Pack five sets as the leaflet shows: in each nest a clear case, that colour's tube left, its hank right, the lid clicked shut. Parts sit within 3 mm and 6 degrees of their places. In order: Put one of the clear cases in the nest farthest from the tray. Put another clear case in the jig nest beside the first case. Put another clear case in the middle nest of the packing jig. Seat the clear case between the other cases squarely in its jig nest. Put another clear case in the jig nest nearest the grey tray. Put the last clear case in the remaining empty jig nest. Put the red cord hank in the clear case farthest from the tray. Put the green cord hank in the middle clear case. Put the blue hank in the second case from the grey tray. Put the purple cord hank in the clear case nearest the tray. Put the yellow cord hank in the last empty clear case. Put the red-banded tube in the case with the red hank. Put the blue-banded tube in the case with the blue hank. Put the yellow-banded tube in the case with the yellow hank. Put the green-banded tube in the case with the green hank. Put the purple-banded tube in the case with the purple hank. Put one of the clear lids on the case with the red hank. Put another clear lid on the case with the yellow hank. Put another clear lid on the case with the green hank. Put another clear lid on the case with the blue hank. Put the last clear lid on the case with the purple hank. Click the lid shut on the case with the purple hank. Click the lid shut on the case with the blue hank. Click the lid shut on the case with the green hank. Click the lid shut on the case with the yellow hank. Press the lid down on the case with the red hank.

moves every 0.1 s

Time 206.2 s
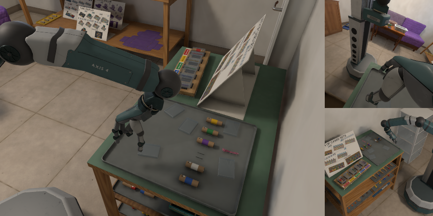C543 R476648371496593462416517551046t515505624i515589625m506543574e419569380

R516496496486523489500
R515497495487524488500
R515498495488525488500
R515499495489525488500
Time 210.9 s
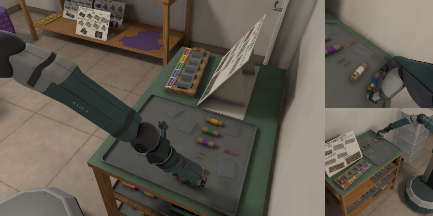C543 R521668352508598518590500457039t515509624i515584625m506543573e418568366

Ri500495500m500500501
Rt500499500i500499500
Rt500504500i500496500m500500499
Rt501507500i501494500m500500497
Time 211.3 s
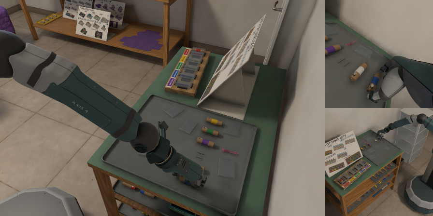C543 R521668352508598518590500457038t515510624i515582625m506543574e418568366

R500498500
R500490500t500507500i500493500m500500497
R499481501499499501500m500500497
R494473502496494504500m500500497
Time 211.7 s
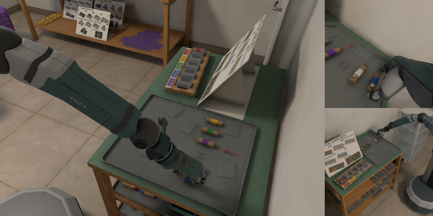C543 R521663352507598517591500459037t515511625i515582626m506543570e417565366

R489471504493488507500m500500497
R487475506490483510500
R486482506489479513500m500500497
R487488506489477514500
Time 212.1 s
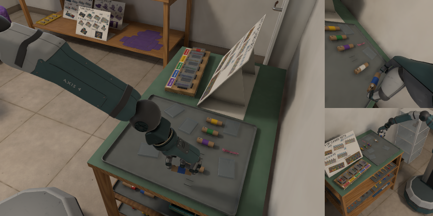C543 R515654354490599502598510482037t515511625i515581626m506543566e414559367

R488490506489475514500
R488492506490475514500m500501499
R489494506491475513500
R489495506492475513500
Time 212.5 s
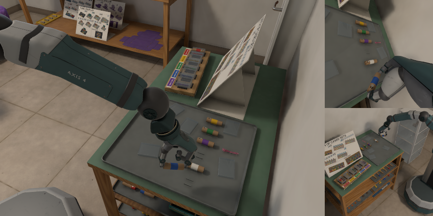C543 R510651355475595482595528514037t515511625i515581626m506544565e415559369

R488495505493474513500
R488496505494474512500
R488497505495474512500
R488497505496474512500
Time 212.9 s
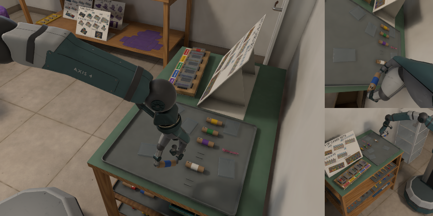C543 R504649356469588464578545544037t515511625i515581626m506544565e416562370

R487497505496473512500
R487498505497473512500
R487498504498473512500
R487498504499473512500
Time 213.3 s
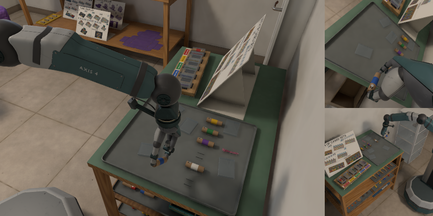C543 R499648358473581449547558567037t515511625i515581626m506544565e417565372

R487498504500473511500
R487499504501474511500
R486499504502473511500
R486499504503473512500
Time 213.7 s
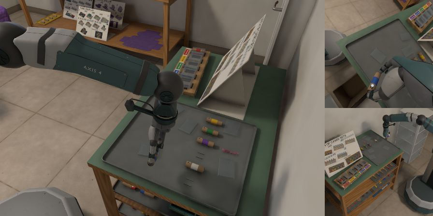C543 R494648359482579441509561579037t515511625i515581626m506544565e418567374

R486498503504474511500
R486499503505474511500
R486499503506473511500
R486500503507474512500
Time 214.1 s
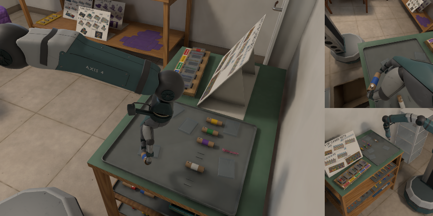C543 R489647360492581443470553579037t515511625i515581626m506544565e419568375

R486500502508474511500
R486500502509475511500
R486499502510475511500
R486501502511475511500
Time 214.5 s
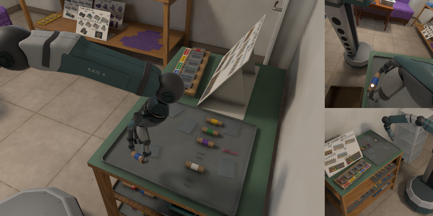C543 R483647361498588452436535568037t515511625i515581626m506544565e419569375

R486502502512476511500
R485502502513477511500
R485503502514477511500
R485504502514479510500
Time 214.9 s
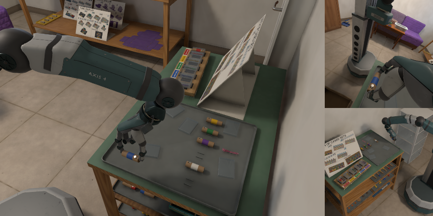C543 R477649363498595470413513547037t515511625i515581626m506544565e420571375

R486505502513483509500
R488506502509488507500
R490507501506492504500
R494505501503496502500
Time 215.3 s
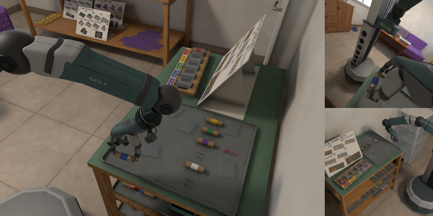C543 R473651364494598481406500533037t515511625i515581626m506544565e420571374

hold
hold
hold
B502500500
B507500500
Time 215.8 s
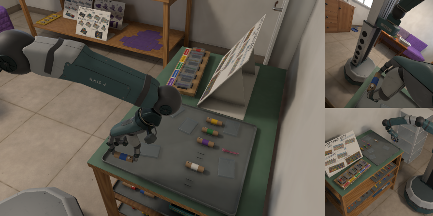C543 R472652364493598482406500533037t515511625i515581626m506544565e420571374

B515500500
B523500501
B532500501
B540500500
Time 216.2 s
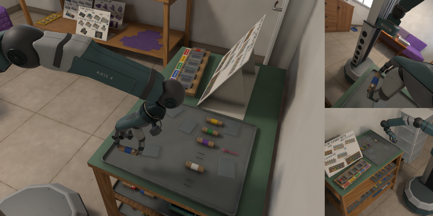C543 R476651372493598482405500533037t515511625i515581626m506544565e424571382

B547500500
B553500500
B559500501
B564500501
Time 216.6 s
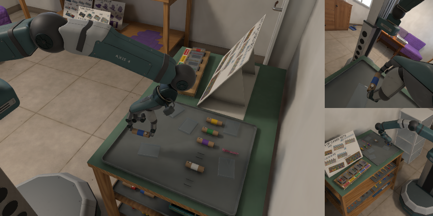C543 R485651391493598482405500533037t515511625i515581626m506544565e433571401

B568500501
B572500500
B574500500
B576500501
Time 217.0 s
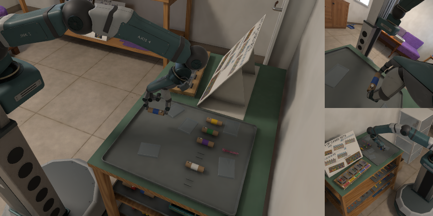C543 R498652417493598481405500533037t515511625i515581626m506544565e445571427

B576500501
B576500501
B574500501
B572500501
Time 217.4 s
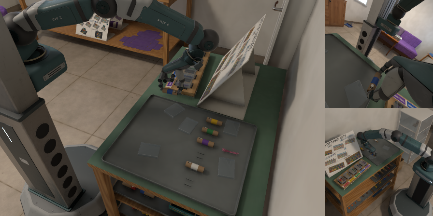C543 R511652446493598481405500532037t515511625i515581626m506544565e458571456

B569500500
B565500500
B559500500
B554500501
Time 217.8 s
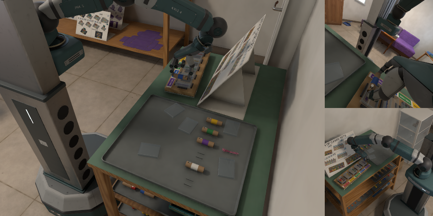C543 R522652470493598481405500532037t515511625i515581626m506544565e470571480

B548500501
B541500501
B533500500
B525500500
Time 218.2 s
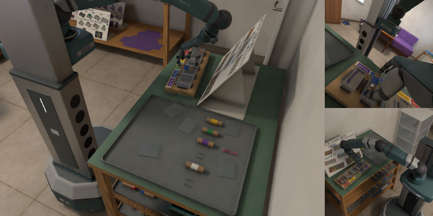C543 R530652486493598481405500532037t515511625i515581626m506544565e477571496

B517500500
B508500500
hold
hold
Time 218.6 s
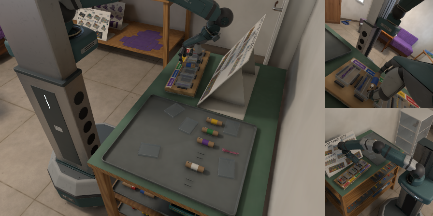C543 R532652490493598481405500532037t515511625i515581626m506544565e479572500

hold
hold
hold
Rt499507499i501494499
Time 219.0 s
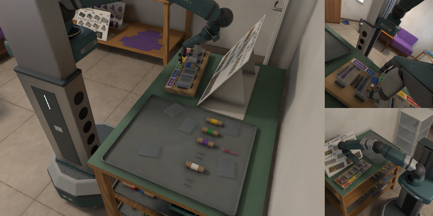C543 R531652490494598481405500532037t515511625i515581626m506544565e479571500

hold
R500501500
R501507500
R501513500
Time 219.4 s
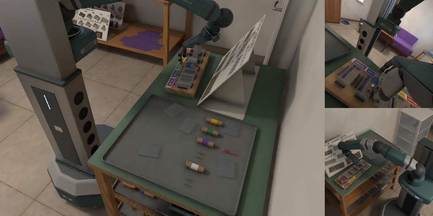C543 R532652490494598481405500532037t514511624i515582625m506544565e479572500

R501515500501499500500
R500512500
R500509500
R500507500t501506500
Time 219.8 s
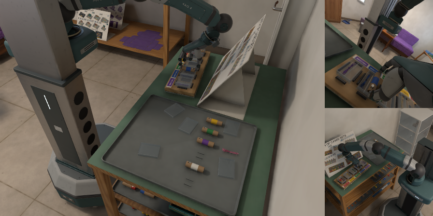C543 R532658490494598482405499531037t514511624i515582625m506544565e480575500

R500505500
hold
hold
hold
Rt501505500i500496500
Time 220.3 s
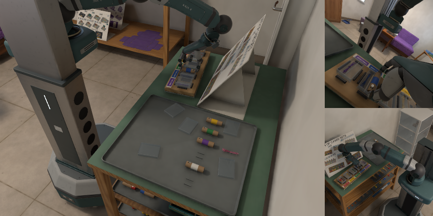C543 R532659490494598482405500531037t514511624i515582625m506544565e480576500

Rt500501500i500499500
Rt500499500i500501500
Rt500496500i500503500
Rt500495500i500504500
hold
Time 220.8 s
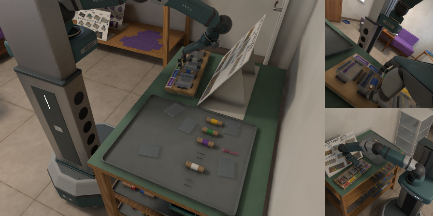C543 R532659490494598482405500531042t514507624i515585625m506544565e480576500

Rt500498500i500503500
Rt501500500m500499505
R500496500m500500506
R499486500m500500506
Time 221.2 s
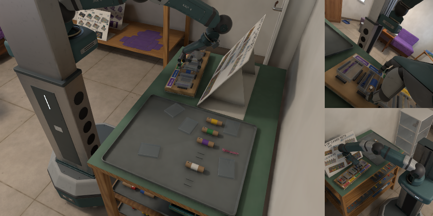C543 R532658490494598482405500531045t515506624i515587625m506544570e480576500

R495473500499501499500m500500505
R483460498496505497500
R472453495493510495500
R470454491489517493500m500500501
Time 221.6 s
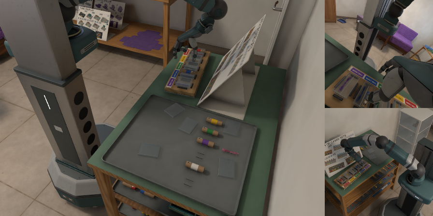C543 R524642488497597476409507540045t515506624i515587625m506544574e474558500

R476462487487522491500
R484472485486524490500
R489478484487525490500
R492483484488526490500
